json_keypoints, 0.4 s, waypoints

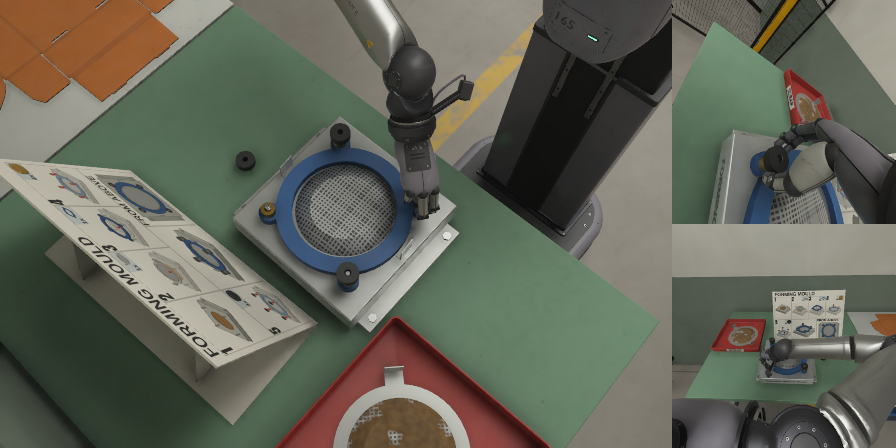R 385 -41 93, 0 0 -100, 63 77 0, 32, tips 10 16 104, 21 60 105, 5 62 105, -9 36 47. Base. Camera 768 176 991, -27 -29 -92, -68 74 -3
{"arm": {"points": [385.0, -41.0, 213.2, 368.5, -61.3, 93.1, 401.7, -20.7, 93.2], "thumb": [10.2, 16.0, 104.2], "index": [21.1, 60.4, 105.3], "middle": [5.3, 61.7, 105.5], "ring": [-8.7, 35.7, 47.2]}, "base": [0.0, 0.0, 0.000]}

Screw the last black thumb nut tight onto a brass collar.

{"arm": {"points": [388.5, -49.3, 240.1, 364.3, -78.7, 120.0, 412.6, -19.5, 120.1], "thumb": [12.2, 4.3, 104.2], "index": [20.1, 74.3, 105.3], "middle": [5.2, 73.8, 105.4], "ring": [-8.6, 33.7, 54.2]}, "base": [0.1, -0.4, 0.000]}
